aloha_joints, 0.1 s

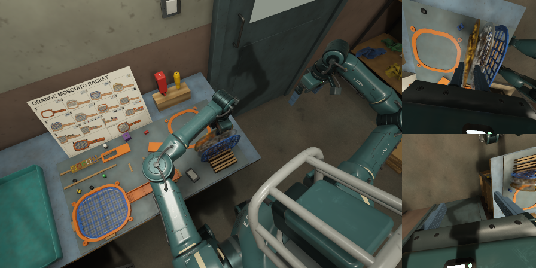R joints 126 74 -99 103 -74 113 -149, 382 -398 325, 0 0 -100, 0 100 0, 110. L joints 94 0 -87 72 -89 93 -18, 471 -74 189, 3 0 -100, -100 1 -3, 24. Torso joints 380. Base. Camera 137 214 989, 38 -25 -89, -48 -87 3
[1.635, -0.007, -1.520, 1.264, -1.550, 1.627, -0.311, 0.21, 2.198, 1.296, -1.730, 1.791, -1.298, 1.965, -2.607, 1.00, 0.380, 0.000, 0.000, 0.000]

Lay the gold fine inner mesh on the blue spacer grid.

[1.636, -0.007, -1.520, 1.265, -1.550, 1.627, -0.310, 0.00, 2.198, 1.297, -1.730, 1.792, -1.298, 1.965, -2.606, 1.00, 0.380, 0.000, 0.000, 0.000]
